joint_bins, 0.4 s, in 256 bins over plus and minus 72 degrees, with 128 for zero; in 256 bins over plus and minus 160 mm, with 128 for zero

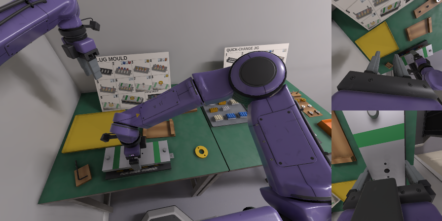R joints 120 2 62 104 97 71 -22, 374 65 68, 0 0 -100, -100 2 0, 92. L joints 125 21 66 55 -13 -126 -146, 600 181 321, 0 0 -100, -65 -76 0, 38. Torso joints 682. Base. Camera 129 -13 597, 66 -11 -74, -17 -99 0

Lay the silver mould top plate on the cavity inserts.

126 127 127 128 127 126 129 222 128 128 128 128 128 128 128 102 128 128 128 128
